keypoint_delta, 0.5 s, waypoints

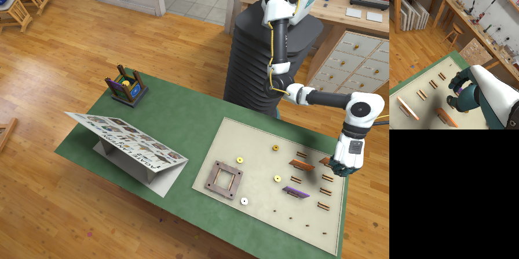R 472 666 203, 1 100 -3, -14 -3 -99, 14, tips 15 32 124, 24 62 126, 7 61 125, -10 40 66, -21 39 59. Base. Camera 823, -3 88 47, 100 4 0

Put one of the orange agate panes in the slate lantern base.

R573561541508498509485500507t500500500i500500500m500500500r500500499l500500500 B500500501
